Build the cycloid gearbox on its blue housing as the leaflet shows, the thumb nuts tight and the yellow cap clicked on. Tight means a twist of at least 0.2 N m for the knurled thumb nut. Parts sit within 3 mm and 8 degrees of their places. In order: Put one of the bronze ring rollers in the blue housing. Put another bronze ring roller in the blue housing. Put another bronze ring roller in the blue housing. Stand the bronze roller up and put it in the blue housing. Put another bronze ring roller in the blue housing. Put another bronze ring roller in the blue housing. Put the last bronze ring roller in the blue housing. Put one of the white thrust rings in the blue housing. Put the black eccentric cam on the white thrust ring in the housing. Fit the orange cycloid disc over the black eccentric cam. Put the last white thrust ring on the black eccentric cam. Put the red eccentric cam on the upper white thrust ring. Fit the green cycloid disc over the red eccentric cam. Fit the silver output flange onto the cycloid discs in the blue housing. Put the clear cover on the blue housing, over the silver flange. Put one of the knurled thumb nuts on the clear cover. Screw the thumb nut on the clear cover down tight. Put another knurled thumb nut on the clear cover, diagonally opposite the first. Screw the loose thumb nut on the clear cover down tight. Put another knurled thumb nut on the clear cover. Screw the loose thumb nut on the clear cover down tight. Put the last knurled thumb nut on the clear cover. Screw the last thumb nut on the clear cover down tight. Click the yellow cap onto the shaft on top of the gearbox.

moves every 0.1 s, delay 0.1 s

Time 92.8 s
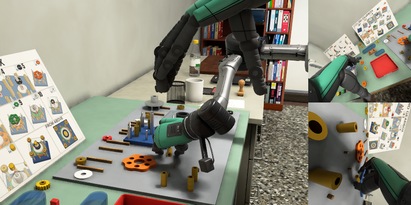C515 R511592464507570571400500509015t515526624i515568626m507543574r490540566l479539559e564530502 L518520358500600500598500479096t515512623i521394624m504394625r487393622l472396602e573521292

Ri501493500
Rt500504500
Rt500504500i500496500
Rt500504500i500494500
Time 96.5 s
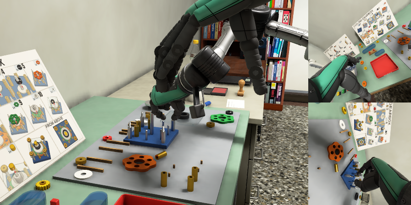C515 R510568465515577562403501523009t515530624i516564625m506544574r490540565l479539559e566509501 L518520359500600500598500479096t515512623i521394624m504394625r487393622l472396602e572521292

R493511495500514500500e490498476
R493511495500514500500
R494512496501514500500
R494511496502514500500
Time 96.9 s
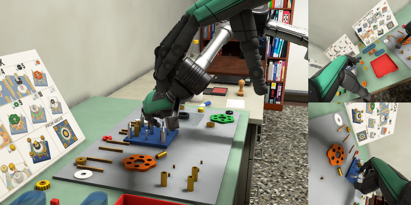C515 R507573463528577558410501543014t515526624i516567626m506544574r490540566l479539559e562508491 L518520358500600500598500479096t515512623i521394624m504394625r487393622l472396602e572522292

R494512496502514499500
R494513496502513499500
R495518497502510499500
R496520498502507500500
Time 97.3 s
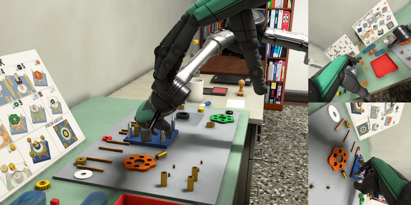C515 R505578461541575553420501561015t515526624i516567626m506544574r490540566l479539559e557514482 L518520358500600500598500479096t515512623i521394624m504394625r487393622l472396602e572522292

R498518499501504500500
R500513500
hold
R500502500
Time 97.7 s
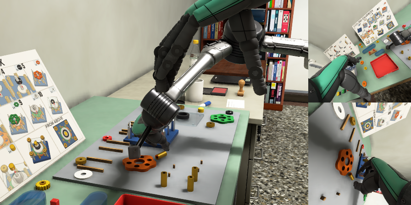C515 R504586460545573551425500566015t515526624i516567626m506544574r490540566l479539559e555520478 L518520358500600500598500479096t515512623i521394624m504394625r487393622l472396602e572522292

R500500500
hold
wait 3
R500500500
R499502501500501500500
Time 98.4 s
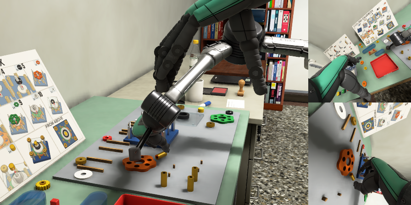C515 R504587460545573551425500566015t515526624i516567626m506544574r490540566l479539559e555520478 L518520358500600500598500479096t515512623i521394624m504394625r487393622l472396602e572522292

R499505501
R500506500500501499500
R500505500
R500505500
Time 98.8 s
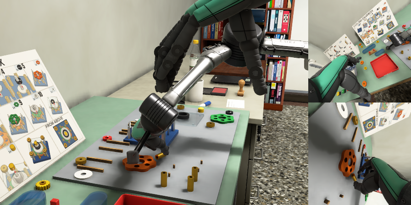C515 R504589460546573550426501567015t515526624i516567626m506544574r490540566l479539559e555521477 L518520358500600500598500479096t515512623i521394624m504394625r487393622l472396602e572522292

R500505500
R501505500
R501504500
R500504500
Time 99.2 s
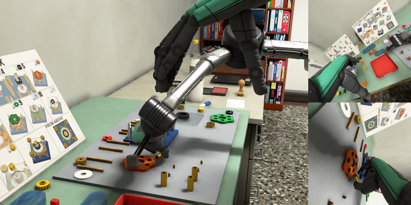C515 R504591460546573550426501567015t515526624i516567626m506544574r490540566l479539559e555523476 L518520358500600500598500479096t515512623i521394624m504394625r487393622l472396602e572522292

R500503500
R500502500
R500502500
hold
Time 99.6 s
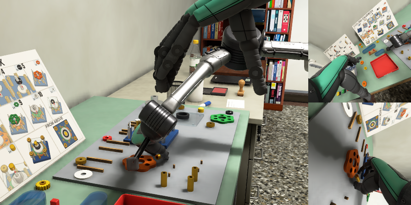C515 R504592460546573550426501567015t515526624i516567626m506544574r490540566l479539559e555524476 L518520358500600500598500479096t515512623i521394624m504394625r487393622l472396602e572522292

R501502500
R500500500i500501499
hold
hold
Ri499501500
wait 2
Rt500499501
R501501500t500502500i500499500
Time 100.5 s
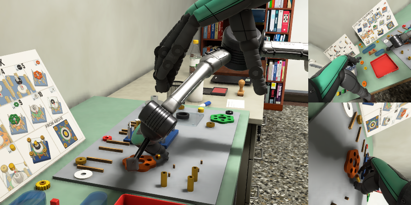C515 R504592460546573550426501567015t515526624i515568625m506544574r490540566l479539559e555524476 L518520358500600500598500479096t515512623i521394624m504394625r487393622l472396602e572522292

Rt500504500i500496500
Rt501505500
Rt501505500i500496500
Rt501504500i501495500
Rt501505500
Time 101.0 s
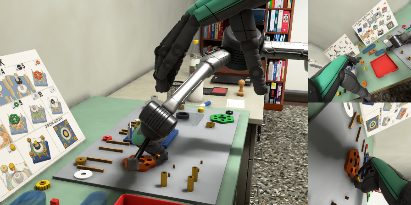C515 R504592460546573550426501567010t514530625i515566625m506544574r490540566l479539559e555524476 L518520358500600500598500479096t515512623i521394624m504394625r487393622l472396602e572522292

Rt501505500i501494500
Rt501505500i501493500
Rt501505500
Rt500505500i501491499
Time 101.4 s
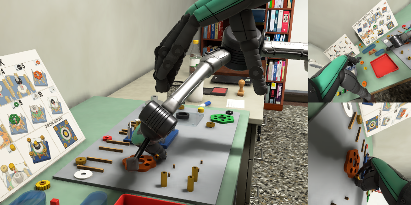C515 R504592460546573550426500567004t515535625i515563627m506544574r490540566l479539559e555524476 L518520358500600500598500479096t515512623i521394624m504394625r487393622l472396602e572522292

Rt500505500i501490499
Rt500502499i501493498
Rt501506498i502490497m500500499r500500499l500500499
Rt501510496i502487495m500500497r500500497l500500497
R501501500i502488496l501500497
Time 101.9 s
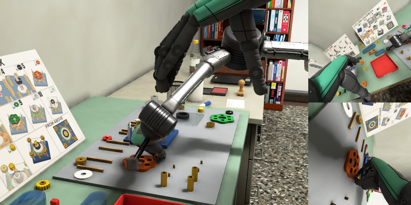C515 R504592460546573551426500567001t514536625i515561627m506544574r490540566l479539559e555524476 L518520358500600500598500479096t515512623i521394624m504394625r487393622l472396602e572522292

Ri502487496m500500497r500500497
Rt502510497m500500497r500500497l501501498
Rm500500497l501500498
hold
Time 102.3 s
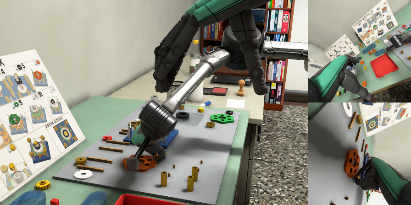C515 R504592460546573550426501567000t515537624i515560626m506544570r490540562l479540556e555524476 L518520358500600500598500479096t515512623i521394624m504394625r487393622l472396602e572522292

R501500500i502488496m500500497r500501497l500500498
R501498500
R500497500
R500496500t501507498i501492498m500500497r500501498l500501498
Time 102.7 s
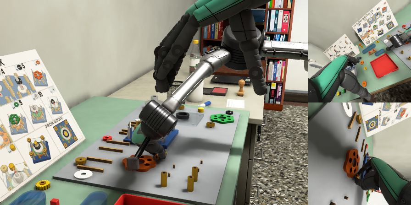C515 R504592460546573550426501567000t515536625i516559626m506544567r490541559l479540554e555523476 L518520358500600500598500479096t515512623i521394624m504394625r487393622l472396602e572522292

R500496500t501506499i501494499m500500498r500501499l500501499
R501496500m500499500r500501501l500501500
Rt500507498r500500502l500500502
R500499500m500500502
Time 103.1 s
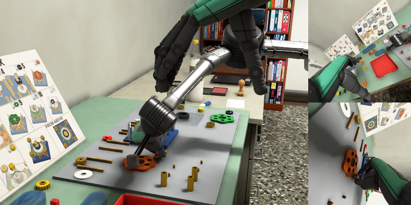C515 R504590460546573550426501567001t516536625i516560627m506544566r490542558l478541553e555523477 L518520358500600500598500479096t515512623i521394624m504394625r487393622l472396602e572522292

hold
hold
hold
R502499501498499502500
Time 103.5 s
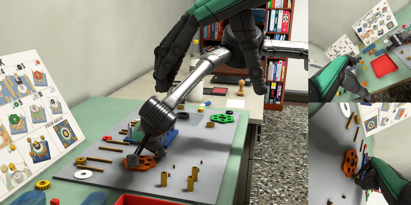C515 R504590460546573550426501567001t515536625i516560627m506544567r490542560l478541554e555522477 L518520358500600500598500479096t515512623i521394624m504394625r487393622l472396602e572522292

R504498501496498505500
R505496502493497507500
R507496503490496507500
R508496504489495508500
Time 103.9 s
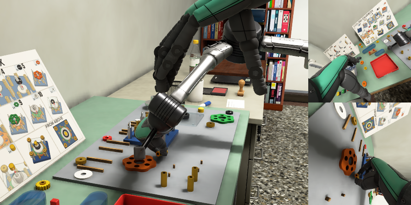C515 R505590461539580546424500564001t515537625i516560627m506544567r490542560l478541554e556520482 L518520358500600500598500479096t515512623i521394624m504394625r487393622l472396602e572522292

R509495504488495509500
R510495504487495509500t501507498i501492497
R509496505486495509500
R509497505486495509500
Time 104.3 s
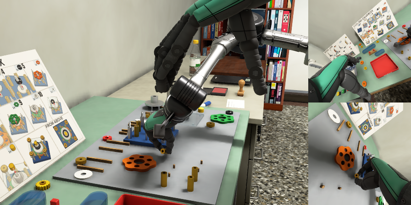C515 R508588462524591533419500558000t515536625i516560626m506544567r490542560l478541554e562516496 L518520358500600500598500479096t515512623i521394624m504394625r487393622l472396602e572522292

R509497505486494509500t501508498i501492498
R509497505486494508500t501509497i502491497m500500499r500500499l501500499
R509497505486495508500t501510497i502490497m500500498
R510498505486495508500t501511497i502489497m500500497r500501498l500501498
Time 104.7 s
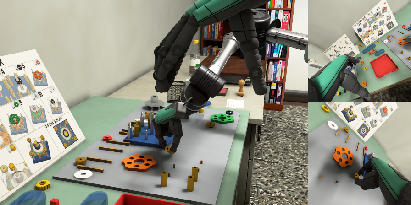C515 R512587463509598515414500551000t515537625i516559626m506544567r490542559l479541554e571515511 L518520358500600500598500479096t515512623i521394624m504394625r487393622l472396602e572522292

R509499505486495507500t501508498i501492498
R509500505486495507500t500506498i500494498m500499500l500500499
R509500505485494507500m500500502r500499501l501499501
R509500505485494507500r500499502l501499502
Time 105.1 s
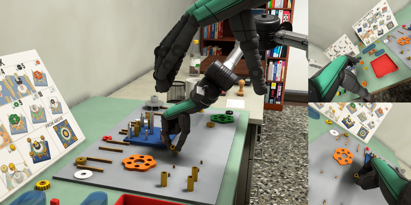C515 R515587464497600495411500545000t515536625i516559626m506544565r490542558l478541552e583518524 L518520358500600500598500479096t515512623i521394624m504394625r487393622l472396602e572522292

R509500505485495506500t501507498m500500502
R509501505485495506500
R508501506485494506500
R508502506485494505500
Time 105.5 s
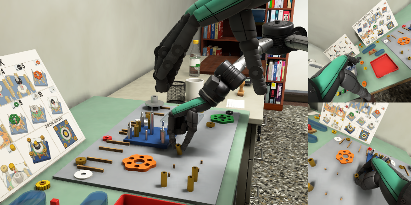C515 R518587465489595472407500537000t515536625i515560626m506544567r490541560l479540554e598523533 L518520358500600500598500479096t515512623i521394624m504394625r487393622l472396602e572522292

R508501505484494505500
R508501505484495505500t500508498i501492498
R508502505484495504500t501509497i502491497m500500499r500500499l500500499
R508502504485495504500t500506498i501493498
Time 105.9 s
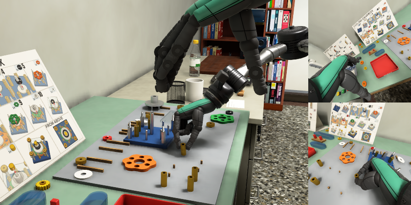C515 R522587466485586451404500529000t515537625i515560626m506544567r490541560l479540554e614528538 L518520358500600500598500479096t515512623i521394624m504394625r487393622l472396602e572522292

R507501504487495504500t501507498i501492498
R505501503490496502500t501506498i501494498r500500501l500500501
R503501503493498501500t501507498m500500501
R502500501496499501500
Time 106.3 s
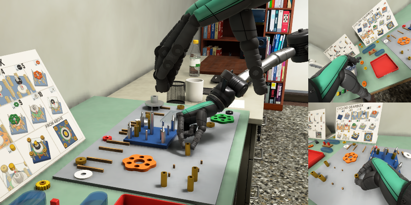C515 R524587467485575436403500523000t515536625i516559626m506544567r490541559l479540554e623530539 L518520358500600500598500479096t515512623i521394624m504394625r487393622l472396602e572522292

R501500500
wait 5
R500500500
R500501500
R500502500
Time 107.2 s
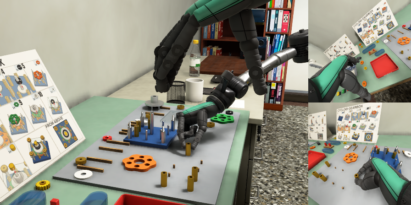C515 R524588467484574434403500523000t515536625i516560626m506544568r490541560l478540554e624530539 L518520358500600500598500479096t515512623i521394624m504394625r487393622l472396602e572522292

hold
R500501500
hold
hold
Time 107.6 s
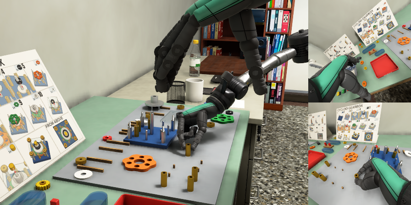C515 R524588467484574434403500523000t515536625i516560626m506544568r490541560l478540554e624531539 L518520358500600500598500479096t515512623i521394624m504394625r487393622l472396602e572522292

hold
Rt500503499i500497499
Rt499500500i500500501
Rt500499500i500501500
Rt500498500i500501500
Rt500498500i500502499
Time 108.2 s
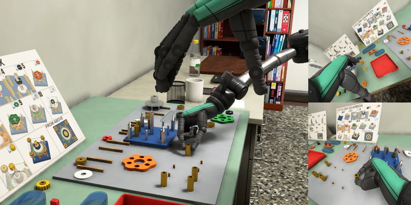C515 R524588467484574434403500523002t515536625i516561627m506544568r490541560l478540554e624531539 L518520358500600500598500479096t515512623i521394624m504394625r487393622l472396602e572522292

Rt500497500i499503500
Rt500491500i499508500m500500502r500500502l500500502
Ri499506500l500499503
Rm500500502r499500503l501498503
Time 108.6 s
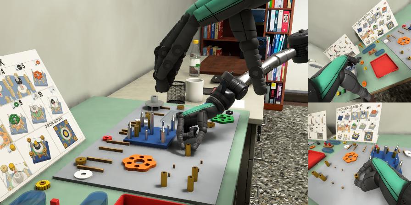C515 R524588467484574434403500523007t515532625i515564626m506544568r490541560l478540555e623531539 L518520358500600500598500479096t515512623i521394624m504394625r487393622l472396602e572522292

Rm500500502l501499503
Rm500500502r500500502l500500502
Rm500500502r500500502
R500499500502500500500m500500502l500500501
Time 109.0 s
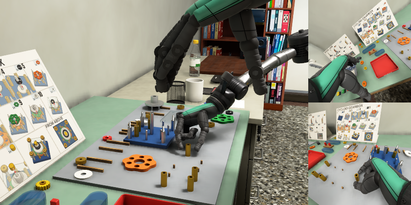C515 R524588467484574434403500523016t515526625i515568626m507544571r490541564l479539559e623531539 L518520358500600500598500479096t515512623i521394624m504394625r487393622l472396602e572522292

R500498499505499500500m500500502
R500497498510499499500m500500502r500499501
R499497497514498498500
R499497496517498498500m500500501r500499501e481491497
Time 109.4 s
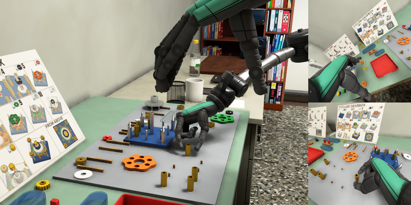C515 R524588467487582444402499521016t515525625i515569626m507544573r490541565l478539559e621530539 L518520358500600500598500479096t515512623i521394624m504394625r487393622l472396602e572522292

R499496496518498497500
R499496497519498497500
R499497496518497497500
R499497496518497497500
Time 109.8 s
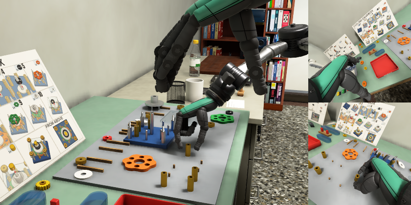C515 R524587466492593465402498518016t515525625i515569626m507544574r490540566l478539559e614526538 L518520358500600500598500479096t515512623i521394624m504394625r487393622l472396602e572521292

R499497496518497497500
R499497496517497497500
R499497496515498497500
R500498497512498498500
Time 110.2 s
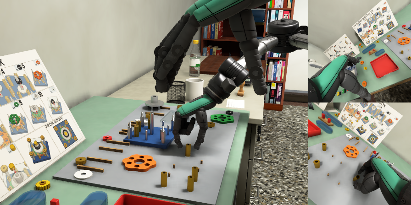C515 R524587466497599488401499513016t515525625i515569626m507544574r490540566l478539559e603522535 L518520358500600500598500479096t515512623i521394624m504394625r487393622l472396602e572522292

R500499498509499498500
R500500499505499499500
hold
hold
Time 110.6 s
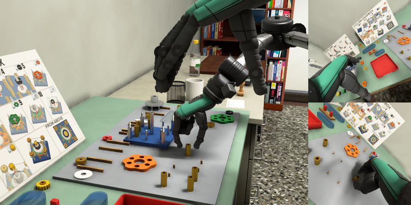C515 R524586466500600499401500511016t515525625i515569626m507544574r490540566l478539559e597520532 L518520358500600500598500479096t515512623i521394624m504394625r487393622l472396602e572521292

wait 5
R501501500
R501503500500500499500
hold
hold
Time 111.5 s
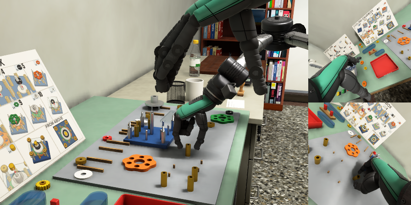C515 R524587466500600499401500511016t515525625i515569626m507544574r490540566l478539559e597520532 L518520358500600500598500479096t515512623i521394624m504394625r487393622l472396602e572522292

R500500500
Rt500506500i500493500
hold
Ri501493500
Rt500505500i501492500
Rt500505500i501493500
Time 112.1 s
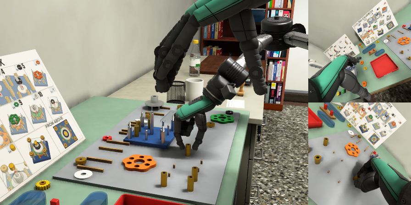C515 R524587466501600499401501511007t515531625i515562626m507544574r490540566l478539559e597520532 L518520358500600500598500479096t515512623i521394624m504394625r487393622l472396602e572522292

Rt500505500i501493500
Rt500503499i501495498
Rt501508497i502489496m500500499r500500498l500500499
Rt501514495i502485494m500500497r500500497l501500497
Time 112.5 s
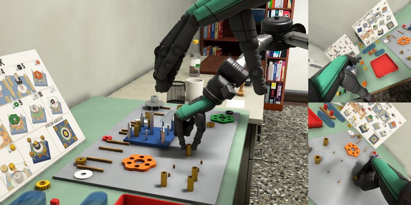C515 R524587465500600499401501511003t515533625i516558627m507544574r490540566l478539559e597520532 L518520358500600500598500479096t515512623i521394624m504394625r487393622l472396602e572522292

Rt501516494i502485494
Ri502485494m500500497r500500497
Rm500500497r500500497l501501497
Rm500500497
